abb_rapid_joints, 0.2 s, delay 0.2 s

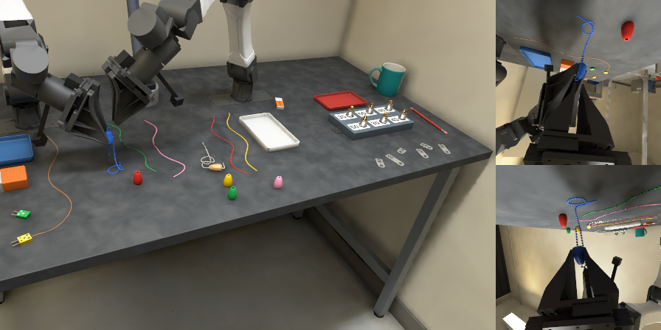R joints 5 -27 151 9 41 -40, 316 -169 87, 41 79 -45, -90 43 -8, 19. L joints 54 21 88 27 68 -21, 315 -136 128, 7 -74 -66, 99 11 -1, 10. Camera 1101 -306 582, -69 44 -57, 46 88 12
T_ROB_R: MoveAbsJ [4.6,-26.8,151.0,8.8,40.8,-40.5], vmax, fine, tool0;
T_ROB_R: g_MoveTo 18.8;
T_ROB_L: MoveAbsJ [53.9,21.3,87.8,26.9,67.7,-20.7], vmax, fine, tool0;
T_ROB_L: g_MoveTo 9.6;

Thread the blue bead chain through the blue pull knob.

T_ROB_R: MoveAbsJ [11.0,-23.2,141.5,25.2,51.5,-53.8], vmax, fine, tool0;
T_ROB_R: g_MoveTo 18.0;
T_ROB_L: MoveAbsJ [48.0,9.7,100.2,26.2,72.8,-15.1], vmax, fine, tool0;
T_ROB_L: g_MoveTo 15.5;
